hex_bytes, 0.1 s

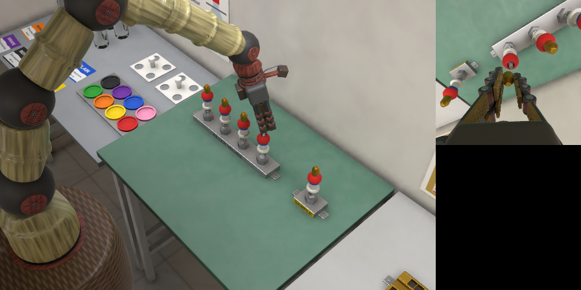R 106 1011 1042, 24 97 7, -22 -2 98, 19. Base. Camera 1203, -2 73 69, 100 3 0

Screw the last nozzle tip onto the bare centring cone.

80C80C8097E07FF7BAFFF800800800
